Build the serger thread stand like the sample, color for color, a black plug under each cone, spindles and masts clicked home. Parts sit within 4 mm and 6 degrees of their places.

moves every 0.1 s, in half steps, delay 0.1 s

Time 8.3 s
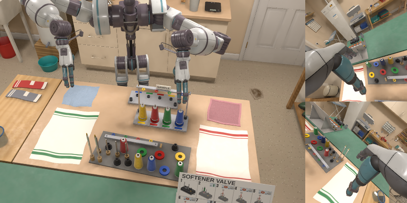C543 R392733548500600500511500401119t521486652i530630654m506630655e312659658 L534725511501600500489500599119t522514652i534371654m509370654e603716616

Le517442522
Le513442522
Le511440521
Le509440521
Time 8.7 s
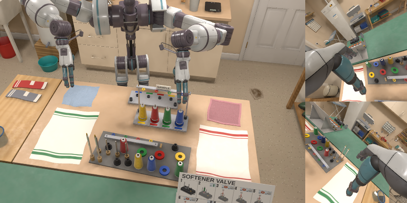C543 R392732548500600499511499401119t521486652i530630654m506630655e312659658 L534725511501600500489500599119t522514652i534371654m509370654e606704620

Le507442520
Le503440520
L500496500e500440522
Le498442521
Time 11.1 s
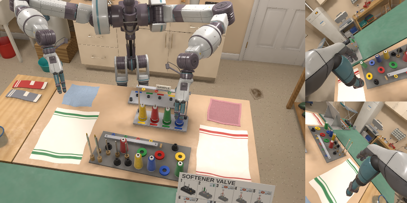C543 R373750553501600500533499406119t521486652i530630654m506630655e298685671 L536753504501600500514500599078t522492653i534396655m509392654e604682625

R476520506500496500500 L511608472500534500500t500497500m500503500e501572475
R488508502 L509604471500534500500t500498500i500502500e497574475
L508606473500534500500t500482498i499510499m500509498e493578474
R500500500 L508606475499532502500t500499500i500501500m500501500e489582472
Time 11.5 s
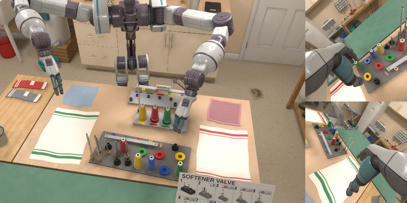C543 R368755555500600500537500407119t521486652i530630654m506630655e298684676 L539778497500600500540499592068t522487653i534398655m509397654e603701618

L510608476499532502500i500498500e486588471
L512606475500534500500e479592470
L512602475498532499500e474590473
L508598475498526499500e470584473
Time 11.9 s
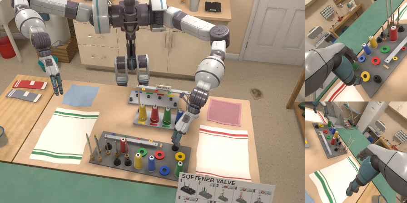C543 R368755555500600500537500407119t521486652i530630654m506630655e298684675 L541797493500600501558499581066t522485653i533399655m509398654e601715613

L506584479498516499500e470568478
L503562486500508500500e478546485
L504530491
L501512498
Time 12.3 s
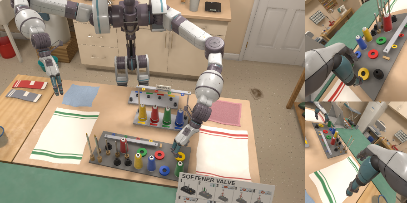C543 R368754555500600500537500407119t521486652i530630654m506630655e298684675 L542815488500600500569500572067t522486653i533398655m509398654e594730608

hold
hold
hold
L498516506
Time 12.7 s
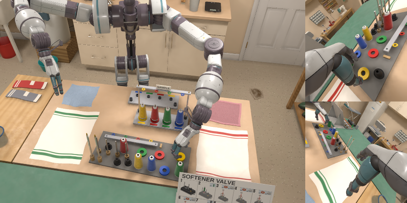C543 R368754555500600500537500407119t521486652i530630654m506630655e298684675 L542816488500600500569500573067t522486653i533398655m509398654e594730608

L494532509
L496554509
L499564504498502499500
L500558500e485528494
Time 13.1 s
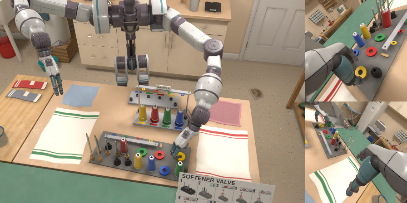C543 R368755555500600500537500407119t521486652i530630654m506630655e298684675 L541822489500600500569500573067t522486653i533398655m509398654e594734608

L498540499500500500500e488516493
L501514498
hold
hold
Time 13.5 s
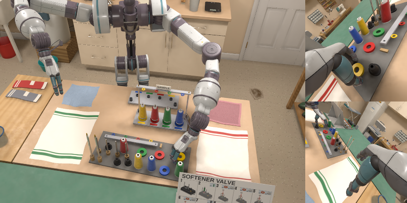C543 R368755555500600500537500407119t521486652i530630654m506630655e298684675 L541831489500600500569500572067t522486653i533398655m509398654e592738608

hold
Lt500498500i500502500m500502500
Lt500495500i500505500m500505500
hold
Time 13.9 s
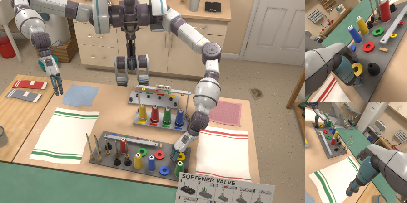C543 R368755555500600500537500407119t521486652i530630654m506630655e298684675 L542831489500600500569500572064t522484653i533400655m509400654e592738608

Lt500496500i500505500m501505500
Lt500496500i500505500m501505500
Li500505500m500505500
Lt499496500i500505500m500505500
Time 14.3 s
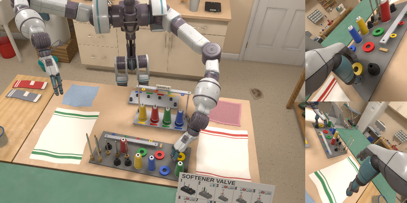C543 R368755555500600500537500407119t521486652i530630654m506630655e298684675 L541831489500600500569500572053t522480654i533406655m509406655e592738608

Lt499501500i500505500m499500500
Li500505500m500499500
Lt500497500i500501500m500502500
Lt501491499i500501499m500504499
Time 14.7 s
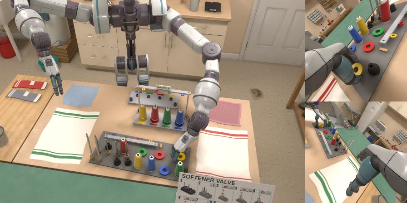C543 R368755555500600500537500407119t521486652i530630654m506630655e298684675 L541831489500600500569500572052t521481654i533410655m509406655e592738608

Lt501487498i500502499m500506498
L500498500i500504499
L498484499t501489499i499505500m500507499
L500464500
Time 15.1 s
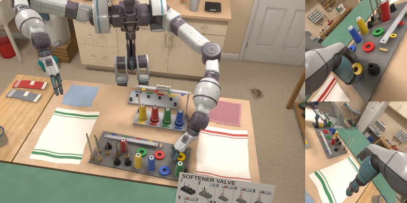C543 R368755555500600500537500407119t521486652i530630654m506630655e298684675 L541830489500600500569500572049t522478653i534410654m509407654e592738608

L500432500500502500500i499505499
L501408503e519450507
L502390505500506500500e520440510
L503386508500508500500e519442512
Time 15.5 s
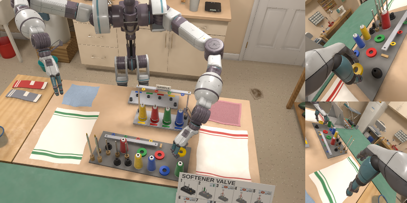C543 R368754555500600500537500407119t521486652i530630654m506630655e298684675 L542812490500600499571500571049t522478654i533410654m509408655e596728610

L504384512502512501500e518448514
L506386517502514501500e518452514
L508386523502516501500e521454517
L510386530502518501500e522454521
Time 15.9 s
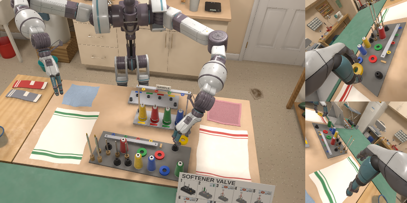C543 R367755555500600500537500407119t521486652i530630654m506630655e298684675 L543789493500600499577500564049t522479654i533410654m509408655e600718613

L514392542502518501500e526458527
L516394552502518501500e531460536
L523410567502518501500e540466550
L527428584502518501500e549474560
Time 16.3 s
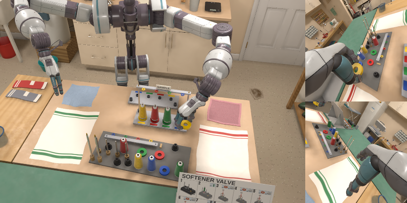C543 R368755555500600500537500407119t521486652i530630654m506630655e298684675 L545770502500600499584500555049t522478654i533410654m509408655e605711618

L533450597502518501500e555484573
L536472606502518501500e557500578
L533488612502518501500e557504585
L526500615504518501500e553508585
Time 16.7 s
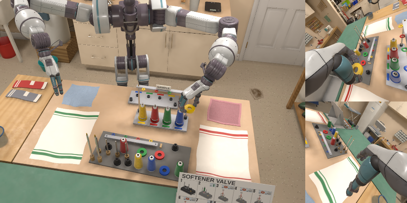C543 R368755555500600500537500407119t521486652i530630654m506630655e298684675 L553760525501600499591500542049t522479654i533410654m509408655e619708637

L519502617504518501500e547506587
L510500618502518501500
L501500618502518501500
L492502619504518501500
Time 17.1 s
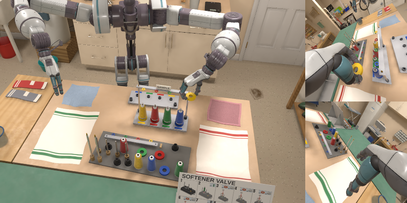C543 R368755555500600500537500407119t521486652i530630654m506630655e298684675 L555760549501600499595500530049t522479654i533410654m509408655e628710655

L484500616504518501500e526508575
L476502615502518501500e522504571
L466502613502518501500e519508566
L459506611504518501500e516510558
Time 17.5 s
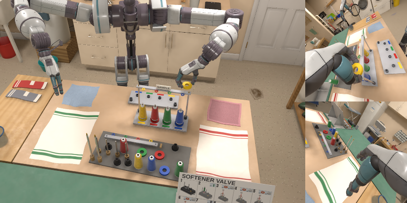C543 R368754555500600500537500407119t521486652i530630654m506630655e298684675 L550760573501600499598500518049t522479654i533410654m509408655e633711671

L456516607504518501500e512510552
L456530601502518501500
L460558592502518501500t500489498m500506498
L466580577504518501500
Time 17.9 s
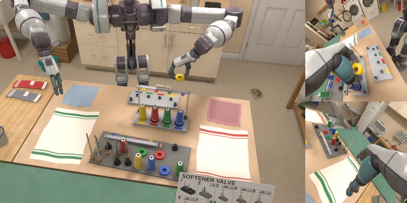C543 R368754555500600500537500407119t521486652i530630654m506630655e298684675 L543765592501600499600499507049t522478654i533410654m509408655e635713679

L472594560504518501500
L479604548502518501500
L484610537500516500500e500518496
L489612528500516500500e499518487
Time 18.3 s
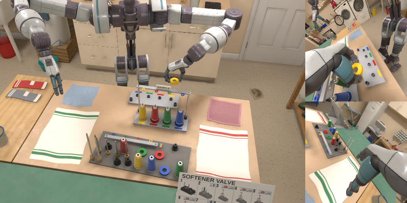C543 R368755555500600500537500407119t521486652i530630654m506630655e298684675 L537788605501600500600499493049t522479653i533410654m509408654e636719682

L492614520500514500500e496522477
L493616517500512500500e495526474
L496612509500508500500e494526472
L498604506500506500500e494526472
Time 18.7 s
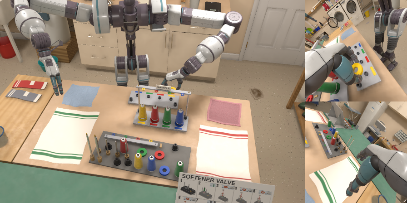C543 R368754555500600500537500407119t521486652i530630654m506630655e298684675 L535811608500600500599500485049t522479653i533411654m509408654e635724677

L500582504e495522479
L499550502e498512488
L500522500
hold
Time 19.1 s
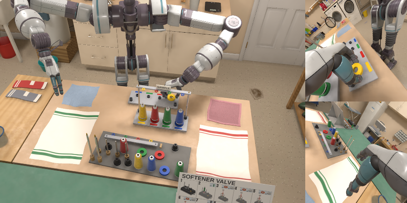C543 R368754555500600500537500407119t521486652i530630654m506630655e298684675 L535824608500600500599500483049t522479653i533411654m509408654e634727673

hold
hold
L502500507497500501500
L501502513496500500500
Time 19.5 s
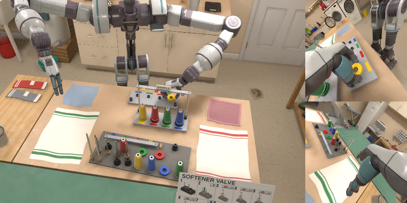C543 R368755555500600500537500407119t521486652i530630654m506630655e298684675 L535824609500600500599500483049t522479653i533411654m509408654e634727674

L501500513
hold
hold
hold
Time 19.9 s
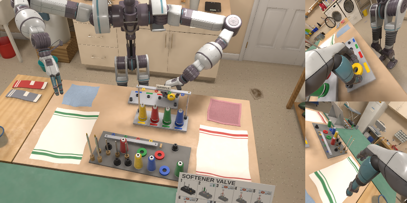C543 R368754555500600500537500407119t521486652i530630654m506630655e298684675 L536824611500600498599499484049t522479653i533411654m509408654e634727676

hold
hold
L500506500
L500510500
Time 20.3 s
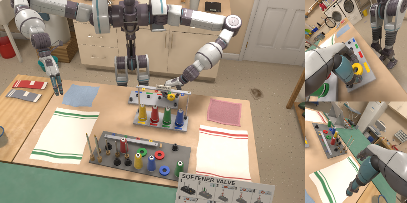C543 R368755555500600500537500407119t521486652i530630654m506630655e298684675 L536824610500600498599499483049t522479653i533411654m509408654e634727676

L500514500
L500516500
L500520500
L500520500498500499500
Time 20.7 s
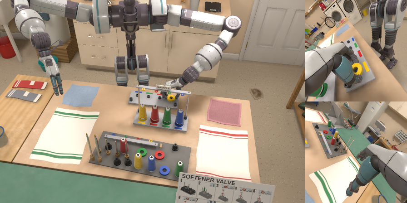C543 R368755555500600500537500407119t521486652i530630654m506630655e298684675 L535828610500600498599499483049t522479653i533411654m509408654e634728675

L500514500
hold
hold
hold
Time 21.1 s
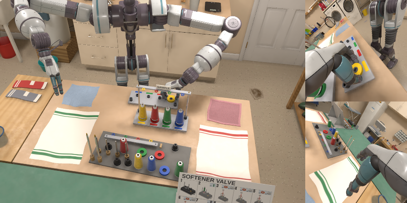C543 R367755555500600500537500407119t521486652i530630654m506630655e298684675 L535829610500600498599500483049t521479653i533411654m509408654e634729674

L501500498500500500500i500503500
hold
hold
hold
L500500500500500500500
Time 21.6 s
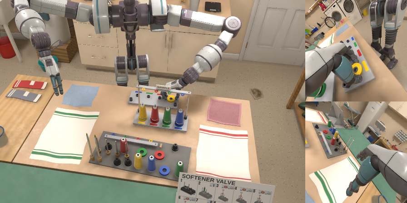C543 R368755555500600500537500407119t521486652i530630654m506630655e298684675 L535829610500600498599500483049t521479653i534411654m509408654e634729674

hold
hold
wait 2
L500502500t500495500i500502500m500503500
L500504500t500501500i500499500m500500501
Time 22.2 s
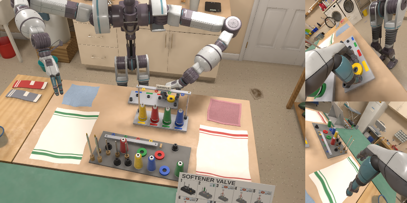C543 R368754555500600500537500407119t521486652i530630654m506630655e298684675 L535829610500600498599500483049t521479653i534410654m509408654e634729674

Lm500499500
L502504501499500497500
Lt500501500i500498500m500498500
Li500497500m500498500
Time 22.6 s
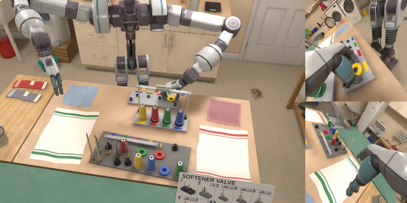C543 R368755555500600500537500407119t521486652i530630654m506630655e298684675 L535829610500600498599499483052t521481653i534410654m509406655e634729674

Lt500505500i500492501m500494500
Lt500507500i500486501m500490500
Lt500505500i500484500m500490499
Lt500502500i500485500m500496500
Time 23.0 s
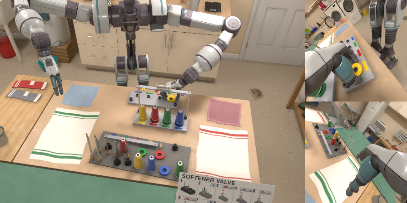C543 R368755555500600500537500407119t521486652i530630654m506630655e298684675 L536829610500600498599499483064t521486653i533403655m509399655e634729674

Li500489499
Lm500502500
L500494500i500497500
L500480500i500504501
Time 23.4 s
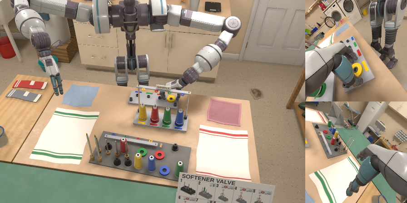C543 R367755555500600500537500407119t521486652i530630654m506630655e298684675 L535829610500600498599500483073t521487653i534390654m509397654e634729675

L498448499500500500500i500507501
L498418499i500507500
L497396497i500504500
L495388496
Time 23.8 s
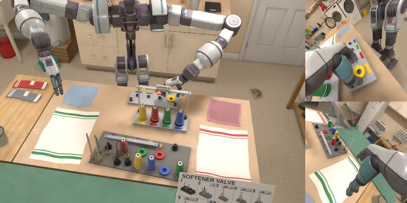C543 R368754555500600500537500407119t521486652i530630654m506630655e298684675 L535816610500600497599499483069t521487653i533397654m509398654e635725679

L492386493e503470510
L491386490502502501500e500468500
L487386484
L483386483
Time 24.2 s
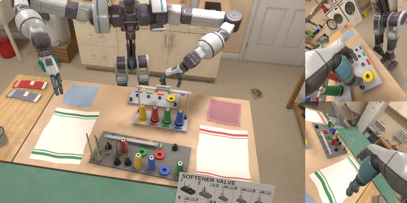C543 R368754555500600500537500407119t521486652i530630654m506630655e298684675 L534793609500600497598499483068t521487653i533398655m509398654e635719680

L478388479
L472390472502502501500
L463396462e484464436
L454404452e479458423
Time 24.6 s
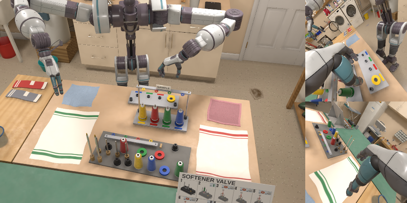C543 R368754555500600500537500407119t521486652i530630654m506630655e298684675 L530772605500600497598499482068t521487653i533398655m509398654e634716676

L444420439502502501500e470460407
L435438431e461464397
L427462422e453470389
L423484416500502500500e447478389
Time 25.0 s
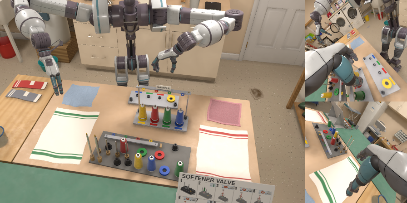C543 R368754555500600500537500407119t521486652i530630654m506630655e298684675 L517754592500600499598500481068t521487653i533398655m509398654e626706652

L425504412e442488391
L428514409e441494399
L435528408e441502408
L443536405e439508414
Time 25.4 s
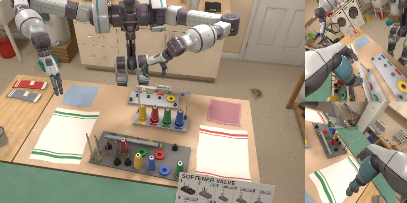C543 R367755555500600500537500407119t521486652i530630654m506630655e298684675 L504754576500600500598499480068t521487653i533398655m509398654e617704635

L453542402497502501500e438514422
L461552403e439524426
L467556403e440528434
L473564405498500499500e441532438
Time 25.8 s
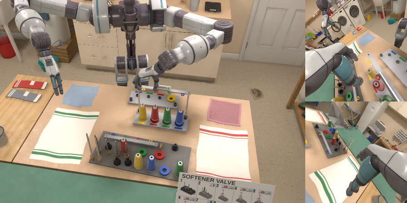C543 R367754555500600500537500407119t521486652i530630654m506630655e298684675 L492763554500600500598500479068t521487653i533398655m509398654e601708614

L481568407498502499500e442536445
L487572407e441540449
L491576408e442542451
L495578410498500499500e440544455
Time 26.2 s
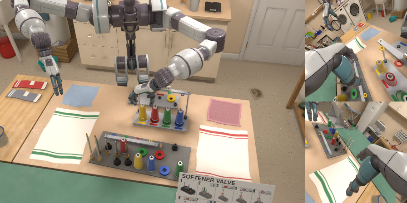C543 R368754555500600500537500407119t521486652i530630654m506630655e298684675 L488777534500600500597500478068t521487653i533398655m509398654e588716603

L496582411e436546455
L496580411498502499500e431546458
L498582413e425548460
L498584418e420552462
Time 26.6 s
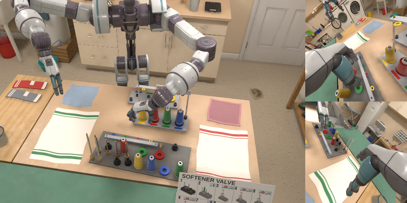C543 R368754555500600500537500407119t521486652i530630654m506630655e298684675 L487790518500600501597501477068t521487653i533398655m509398654e578723596

L498586422e417550465
L497590430e412552468
L499580448e427546478
L502558468e453532488
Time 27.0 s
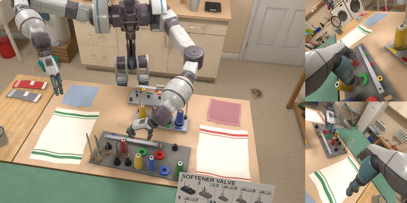C543 R368755555500600500537500407119t521486652i530630654m506630655e298684675 L486807502499600501597501477068t521487653i533398655m509398654e560734588

L503532486
L503516499
hold
hold
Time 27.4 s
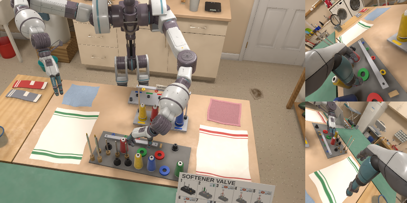C543 R368754555500600500537500407119t521486652i530630654m506630655e298684675 L486815498500600500597500477068t521487653i533398655m509398654e553738587

hold
hold
L503516499
L505532498500502500500
